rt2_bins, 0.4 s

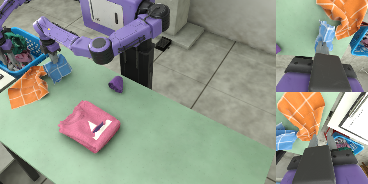R 480 -384 942, 0 0 -100, 58 -82 0, 34. L 341 -203 933, 0 -2 -100, -7 -100 2, 2. Base. Camera 924 706 1835, -54 -36 -76, -55 84 0

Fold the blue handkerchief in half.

0 128 128 128 128 128 128 164 127 147 112 111 131 134 255 128 128 128
